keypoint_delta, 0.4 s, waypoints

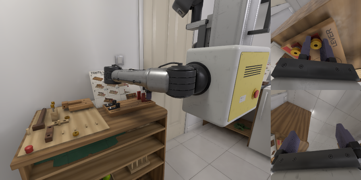R 509 98 1048, 0 100 0, 91 0 -41, 94. L 100 302 912, 0 100 0, -16 0 -99, 27. Base. Camera 367, -1 26 97, 100 2 0

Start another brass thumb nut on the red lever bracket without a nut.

R500500500 L500501500490500536510500464 B500500500
